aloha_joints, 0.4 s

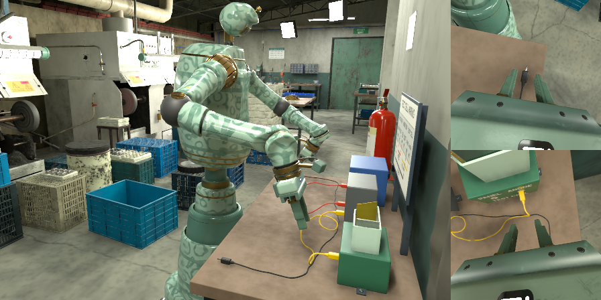R joints -38 67 31 97 88 -68 25, 346 -604 129, 34 -7 -94, -20 -98 0, 36. L joints 54 29 -79 82 117 -123 -98, 351 184 35, -49 12 -86, 24 97 0, 36. Torso joints 366. Base. Camera 284 -1446 510, -16 96 -23, 99 16 0
[0.943, 0.508, -1.379, 1.440, 2.045, -2.142, -1.713, 0.33, -0.666, 1.175, 0.547, 1.684, 1.539, -1.183, 0.444, 0.33, 0.366, 0.000, 0.000, 0.000]

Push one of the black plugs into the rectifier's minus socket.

[0.902, 0.483, -1.358, 1.378, 1.974, -2.098, -1.773, 0.33, -0.665, 1.177, 0.544, 1.683, 1.540, -1.182, 0.444, 0.33, 0.366, 0.000, 0.000, 0.000]
